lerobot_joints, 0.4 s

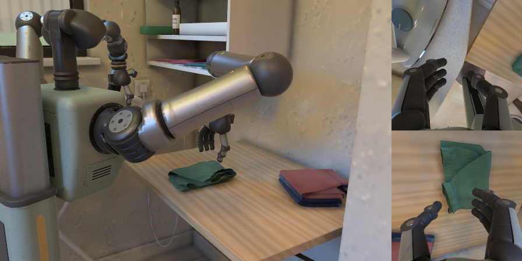R joints 134 53 -114 124 -73 28 92, 449 -206 117, 7 20 -98, 33 92 21, 59, tips 0 -40 145, 23 38 147, 0 38 146, -23 38 147. L joints -22 141 47 114 -76 45 -117, 451 252 215, 4 0 -100, 1 -100 0, 40, tips 0 30 145, 23 -28 147, 0 -28 147, -23 -28 147. Torso joints 547. Camera -492 -871 499, 76 60 -26, 62 -78 1
{"right_j1.pos": 133.6, "right_j2.pos": 53.4, "right_j3.pos": -113.5, "right_j4.pos": 124.0, "right_j5.pos": -73.0, "right_j6.pos": 28.0, "right_j7.pos": 92.0, "right_grip.pos": 47, "right_thumb_x.pos": 0.0, "right_thumb_y.pos": -39.6, "right_thumb_z.pos": 144.7, "right_index_x.pos": 23.0, "right_index_y.pos": 38.2, "right_index_z.pos": 146.6, "right_middle_x.pos": 0.0, "right_middle_y.pos": 37.6, "right_middle_z.pos": 146.2, "right_ring_x.pos": -23.0, "right_ring_y.pos": 37.7, "right_ring_z.pos": 146.8, "left_j1.pos": -21.8, "left_j2.pos": 141.3, "left_j3.pos": 47.0, "left_j4.pos": 114.4, "left_j5.pos": -75.8, "left_j6.pos": 44.6, "left_j7.pos": -117.1, "left_grip.pos": 32, "left_thumb_x.pos": 0.0, "left_thumb_y.pos": 29.6, "left_thumb_z.pos": 145.0, "left_index_x.pos": 23.0, "left_index_y.pos": -27.7, "left_index_z.pos": 146.8, "left_middle_x.pos": 0.0, "left_middle_y.pos": -28.2, "left_middle_z.pos": 146.7, "left_ring_x.pos": -23.0, "left_ring_y.pos": -28.1, "left_ring_z.pos": 146.8, "t1.pos": 547.4}

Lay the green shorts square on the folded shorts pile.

{"right_j1.pos": 133.3, "right_j2.pos": 36.9, "right_j3.pos": -116.6, "right_j4.pos": 117.9, "right_j5.pos": -71.4, "right_j6.pos": 30.0, "right_j7.pos": 98.3, "right_grip.pos": 48, "right_thumb_x.pos": 0.0, "right_thumb_y.pos": -40.0, "right_thumb_z.pos": 144.7, "right_index_x.pos": 23.0, "right_index_y.pos": 37.9, "right_index_z.pos": 146.7, "right_middle_x.pos": 0.0, "right_middle_y.pos": 38.0, "right_middle_z.pos": 146.2, "right_ring_x.pos": -23.0, "right_ring_y.pos": 37.9, "right_ring_z.pos": 146.8, "left_j1.pos": -21.8, "left_j2.pos": 141.2, "left_j3.pos": 47.0, "left_j4.pos": 114.5, "left_j5.pos": -75.8, "left_j6.pos": 44.6, "left_j7.pos": -117.1, "left_grip.pos": 32, "left_thumb_x.pos": 0.0, "left_thumb_y.pos": 29.2, "left_thumb_z.pos": 144.5, "left_index_x.pos": 23.0, "left_index_y.pos": -27.6, "left_index_z.pos": 146.9, "left_middle_x.pos": 0.0, "left_middle_y.pos": -28.2, "left_middle_z.pos": 146.6, "left_ring_x.pos": -23.0, "left_ring_y.pos": -28.0, "left_ring_z.pos": 146.9, "t1.pos": 547.8}
